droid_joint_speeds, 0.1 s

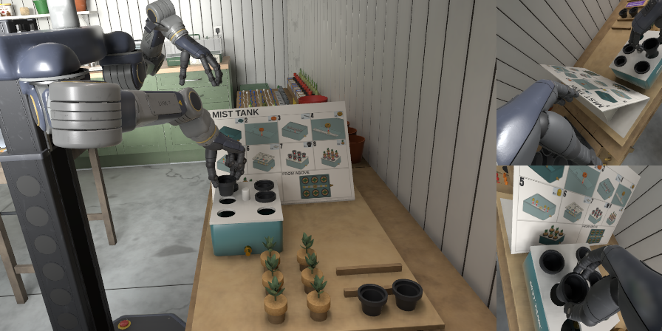R joints 54 96 -100 125 68 -46 35, 388 -88 169, 0 0 -100, 70 71 0, 46, tips 15 16 124, 24 77 125, 7 78 125, -10 42 56, -22 42 51. L joints 87 94 -36 130 113 -94 29, 301 227 360, 0 0 -100, -92 40 0, 96, tips 15 12 123, 21 -106 124, 4 -106 125, -13 -107 122, -28 -104 102. Torso joints 562. Base. Camera 477 -1002 560, -3 93 -37, 100 1 -6

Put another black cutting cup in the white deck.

[-0.01, -0.05, -0.05, 0.00, -0.09, 0.00, 0.03, 0.67, 0.000, 0.000, 0.000, 0.000, 0.000, 0.000, 0.000, 0.000, 0.000, 0.000, 0.000, 0.000, 0.000, 0.000, 0.000, 0.00, -0.01, -0.01, -0.01, -0.01, 0.00, -0.02, 0.00, 0.000, 0.000, 0.000, 0.000, 0.000, 0.000, 0.000, 0.000, 0.000, 0.000, 0.000, 0.000, 0.000, 0.000, 0.000, 0.000, 0.000, 0.000, 0.00]
